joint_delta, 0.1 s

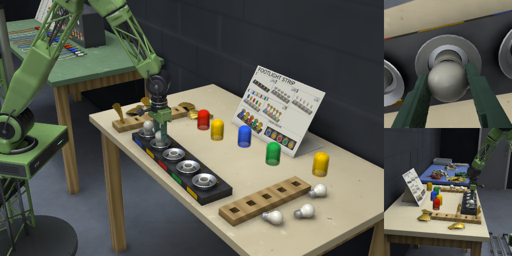R joints -7 28 123 0 29 140, 680 78 74, 0 0 -100, -73 68 0, 42. Torso joints 547. Base. Camera 1202 -1546 959, -21 87 -44, 97 23 0

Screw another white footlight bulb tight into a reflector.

R499499500500501696496 B500500500
